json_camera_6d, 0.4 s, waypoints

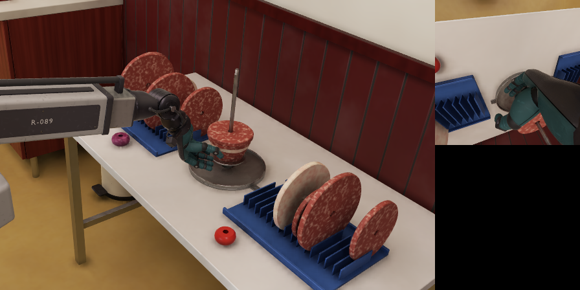R -12 44 1410, 88 41 25, -44 48 76, 50, tips 15 13 122, 21 78 123, 4 78 123, -13 78 120, -27 79 107. Base. Camera 886, 7 -85 -52
{"arm": {"position": [-0.012, 0.044, 1.410], "rotation": [-0.191, 0.776, -0.602, -0.438, 0.481, 0.759], "gripper": 0.050, "thumb": [0.015, 0.013, 0.122], "index": [0.021, 0.078, 0.123], "middle": [0.004, 0.078, 0.123], "ring": [-0.013, 0.078, 0.120], "little": [-0.027, 0.079, 0.107]}, "base": [0.000, 0.000, 0.000]}

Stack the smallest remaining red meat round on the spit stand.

{"arm": {"position": [0.041, 0.115, 1.314], "rotation": [-0.352, 0.879, -0.320, -0.425, 0.154, 0.892], "gripper": 0.030, "thumb": [0.015, 0.025, 0.122], "index": [0.021, 0.067, 0.123], "middle": [0.004, 0.069, 0.123], "ring": [-0.013, 0.069, 0.120], "little": [-0.027, 0.071, 0.108]}, "base": [0.000, 0.000, 0.000]}
